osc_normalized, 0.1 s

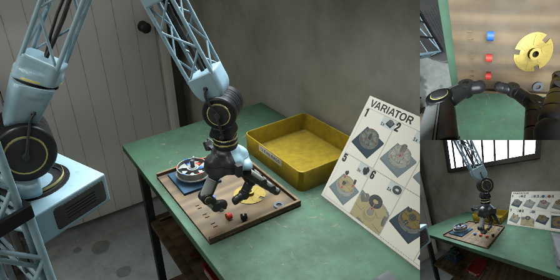R 384 -325 56, -1 1 -100, 92 -40 -1, 16, tips 0 -21 158, 30 124 157, 0 18 160, -30 124 157. Camera -338 -911 759, 66 58 -48, 62 -78 -9

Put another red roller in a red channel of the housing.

[-0.013, -0.008, -0.051, 0.000, 0.000, 0.000, 0.80, 0.000, 0.000, 0.000, 0.000, 0.000, 0.000, 0.000, 0.000, 0.000, 0.000, 0.000, 0.000]
